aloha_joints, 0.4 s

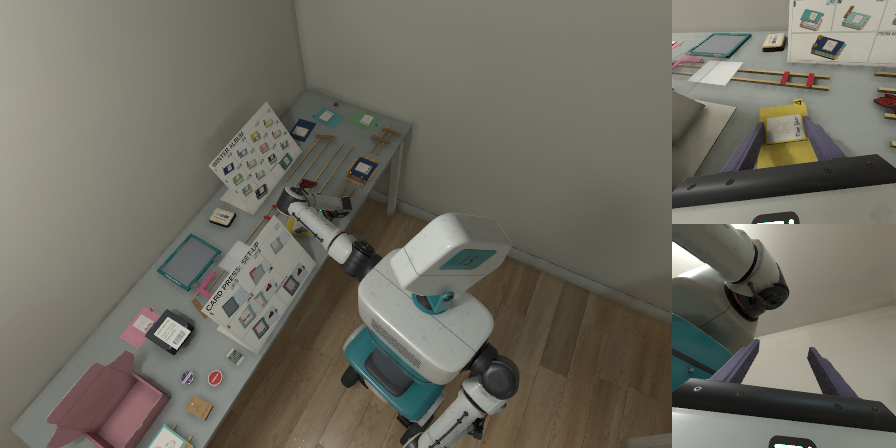R joints -57 -5 12 107 -8 108 -133, 117 -241 250, 41 18 89, 60 -79 -12, 90. L joints 40 92 -86 101 -129 87 152, 148 683 23, -45 62 -64, 81 59 0, 71. Torso joints 386. Base. Camera -340 -139 1487, 34 41 -85, 70 -71 -6
[0.690, 1.607, -1.493, 1.766, -2.255, 1.521, 2.660, 0.55, -0.991, -0.085, 0.216, 1.865, -0.137, 1.879, -2.321, 0.70, 0.386, 0.000, 0.000, 0.000]

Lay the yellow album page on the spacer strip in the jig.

[0.900, 1.738, -1.546, 1.885, -2.298, 1.581, 2.480, 0.47, -0.986, -0.085, 0.216, 1.856, -0.139, 1.883, -2.322, 0.70, 0.389, 0.000, 0.000, 0.000]
